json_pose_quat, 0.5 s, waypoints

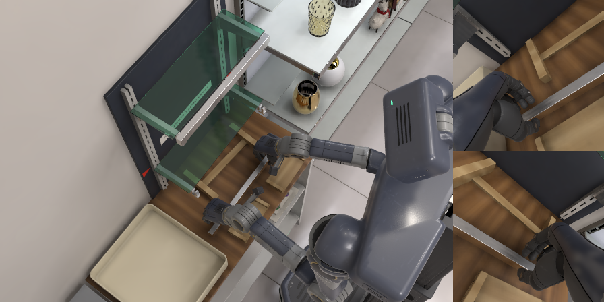R 465 -95 841, 0 0 -100, 100 -1 1, 20, tips 15 28 124, 21 62 126, 4 64 126, -13 64 122, -28 67 109. L 467 155 841, 1 0 -100, -100 1 -1, 26, tips 15 -25 124, 21 -66 125, 4 -66 125, -12 -64 122, -28 -67 109. Base. Camera 29 594 2528, 30 -34 -89, -81 -58 -5
{"right": {"position": [0.465, -0.095, 0.841], "rotation": [0.002, 0.712, 0.702, 0.001], "gripper": 0.020, "thumb": [0.015, 0.028, 0.124], "index": [0.021, 0.062, 0.126], "middle": [0.004, 0.064, 0.126], "ring": [-0.013, 0.064, 0.122], "little": [-0.028, 0.067, 0.109]}, "left": {"position": [0.467, 0.155, 0.841], "rotation": [0.002, -0.702, 0.712, -0.002], "gripper": 0.026, "thumb": [0.015, -0.025, 0.124], "index": [0.021, -0.066, 0.125], "middle": [0.004, -0.066, 0.125], "ring": [-0.012, -0.064, 0.122], "little": [-0.028, -0.067, 0.109]}, "base": [0.000, 0.000, 0.000]}

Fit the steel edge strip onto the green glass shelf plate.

{"right": {"position": [0.465, -0.096, 0.832], "rotation": [0.003, 0.712, 0.702, 0.002], "gripper": 0.000, "thumb": [0.015, 0.036, 0.122], "index": [0.021, 0.054, 0.124], "middle": [0.004, 0.057, 0.124], "ring": [-0.013, 0.053, 0.122], "little": [-0.028, 0.055, 0.109]}, "left": {"position": [0.467, 0.155, 0.831], "gripper": 0.013, "thumb": [0.015, -0.031, 0.124], "index": [0.021, -0.058, 0.125], "middle": [0.004, -0.058, 0.125], "ring": [-0.012, -0.060, 0.122], "little": [-0.028, -0.056, 0.109]}}
